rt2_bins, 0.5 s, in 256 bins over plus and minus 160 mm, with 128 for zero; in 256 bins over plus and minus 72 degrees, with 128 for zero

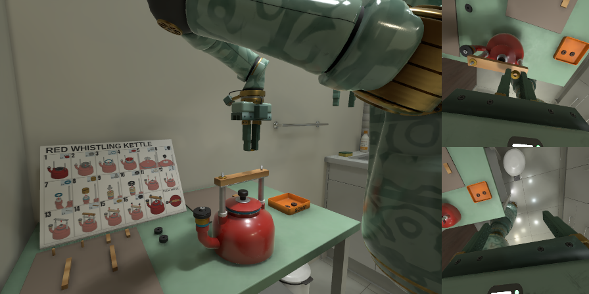R 381 -297 410, 3 0 -100, -1 -100 -1, 110. L 383 194 271, 0 1 -100, 3 -100 -1, 19. Base. Camera -42 570 345, 83 -54 -13, -54 -84 0

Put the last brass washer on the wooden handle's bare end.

0 128 128 128 128 128 128 0 117 116 117 128 128 128 220 128 128 128
